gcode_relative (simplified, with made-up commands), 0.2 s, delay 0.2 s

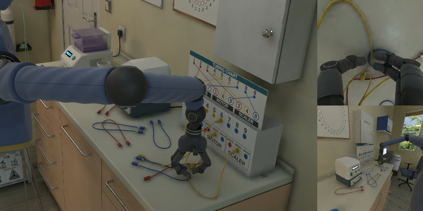R 735 -454 924, 0 0 -100, -95 32 0, 16, tips 0 -20 158, 15 19 160, -15 18 160. Base. Camera 79 -1747 1909, 33 84 -44, 94 -34 5

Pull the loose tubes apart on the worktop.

G91 G1 X0.3 Y-0.6 Z-5.2 A0.0 B0.0 C0.0 S17.2
